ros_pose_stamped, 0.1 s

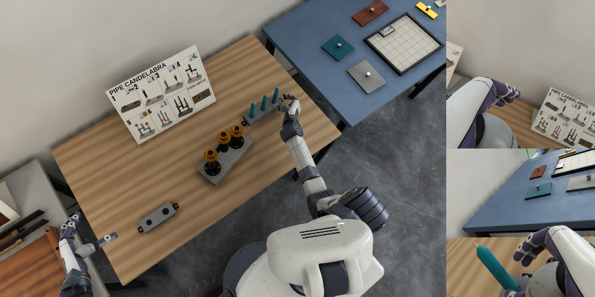R 594 -498 99, 84 -1 -55, -1 -100 0, 40, tips 15 20 125, 24 74 125, 6 74 126, -10 40 66, -21 39 59. L 459 342 531, 39 -76 -52, -89 -45 0, 96, tips 15 12 123, 21 -106 124, 4 -106 125, -13 -107 122, -28 -104 102. Base. Camera 147 131 1435, 29 -20 -93, -60 -80 -2
right_pose: {position: {x: 0.5944, y: -0.4982, z: 0.0990}, orientation: {x: 0.879, y: -0.004, z: 0.476, w: 0.002}}
right_gripper: {position: 0.0397}
right_thumb: {thumb_x: 0.0146, thumb_y: 0.0196, thumb_z: 0.1247}
right_index: {index_x: 0.0236, index_y: 0.0742, index_z: 0.1255}
right_middle: {middle_x: 0.0061, middle_y: 0.0744, middle_z: 0.1256}
right_ring: {ring_x: -0.0098, ring_y: 0.0403, ring_z: 0.0659}
right_little: {little_x: -0.0215, little_y: 0.0393, little_z: 0.0594}
left_pose: {position: {x: 0.4590, y: 0.3420, z: 0.5309}, orientation: {x: 0.744, y: -0.456, z: 0.416, w: 0.255}}
left_gripper: {position: 0.0960}
left_thumb: {thumb_x: 0.0150, thumb_y: 0.0120, thumb_z: 0.1231}
left_index: {index_x: 0.0211, index_y: -0.1057, index_z: 0.1242}
left_middle: {middle_x: 0.0040, middle_y: -0.1062, middle_z: 0.1253}
left_ring: {ring_x: -0.0126, ring_y: -0.1069, ring_z: 0.1215}
left_little: {little_x: -0.0281, little_y: -0.1044, little_z: 0.1022}
base: {forward: 0.0000, left: 0.0000, turn_left: 0.000}

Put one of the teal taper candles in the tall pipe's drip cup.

right_pose: {position: {x: 0.6108, y: -0.4979, z: 0.0879}, orientation: {x: 0.880, y: -0.004, z: 0.476, w: 0.002}}
right_gripper: {position: 0.0398}
right_thumb: {thumb_x: 0.0147, thumb_y: 0.0194, thumb_z: 0.1248}
right_index: {index_x: 0.0236, index_y: 0.0743, index_z: 0.1255}
right_middle: {middle_x: 0.0061, middle_y: 0.0748, middle_z: 0.1259}
right_ring: {ring_x: -0.0098, ring_y: 0.0403, ring_z: 0.0660}
right_little: {little_x: -0.0213, little_y: 0.0393, little_z: 0.0595}
left_pose: {position: {x: 0.4589, y: 0.3422, z: 0.5310}, orientation: {x: 0.744, y: -0.456, z: 0.416, w: 0.255}}
base: {forward: 0.0000, left: 0.0001, turn_left: 0.000}
